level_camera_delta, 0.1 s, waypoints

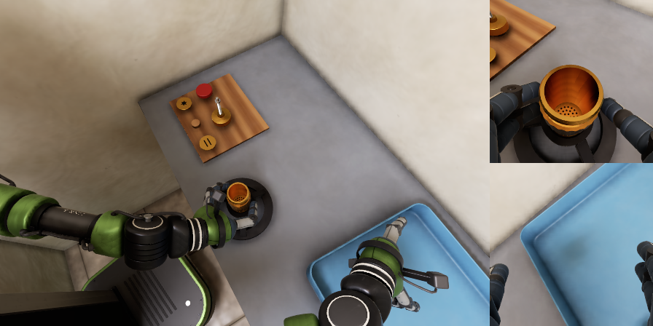R 268 550 39, 67 74 11, -7 21 -98, 126, tips 0 -75 146, 12 74 147, -12 74 147. L -47 610 187, 38 63 68, 87 0 -49, 59, tips 0 39 145, 12 -37 146, -12 -38 146. Base. Camera 1522, -5 91 41, 100 5 0

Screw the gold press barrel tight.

R499500501500500500500 L499499502500499500499t500500500i500500500m500500500 B499500500
